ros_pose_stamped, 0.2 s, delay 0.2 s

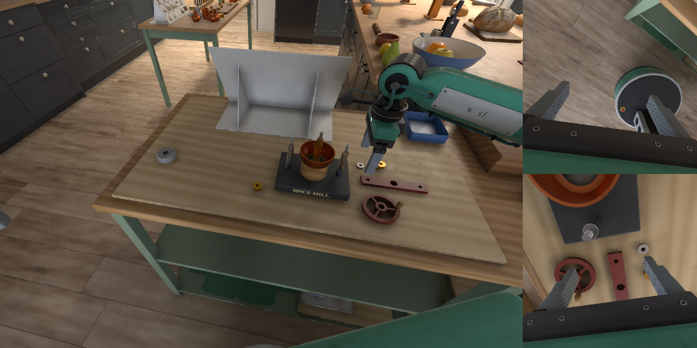R 526 -382 115, 0 0 -100, 92 -40 0, 93. L 436 419 191, 0 0 -100, 0 -100 0, 110. Base. Camera 132 -17 528, 68 -15 -72, -21 -98 0
right_pose: {position: {x: 0.5263, y: -0.3822, z: 0.1155}, orientation: {x: 0.836, y: 0.548, z: 0.000, w: 0.001}}
right_gripper: {position: 0.0926}
left_pose: {position: {x: 0.4359, y: 0.4189, z: 0.1911}, orientation: {x: -1.000, y: 0.000, z: 0.001, w: 0.001}}
left_gripper: {position: 0.1100}
base: {forward: 0.0000, left: 0.0000, turn_left: 0.000}

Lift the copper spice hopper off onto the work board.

right_pose: {position: {x: 0.5530, y: -0.3060, z: 0.1726}, orientation: {x: 0.836, y: 0.548, z: -0.001, w: 0.000}}
right_gripper: {position: 0.1060}
left_pose: {position: {x: 0.4359, y: 0.4191, z: 0.1911}, orientation: {x: -1.000, y: 0.000, z: 0.000, w: 0.000}}
base: {forward: 0.0000, left: 0.0001, turn_left: 0.000}
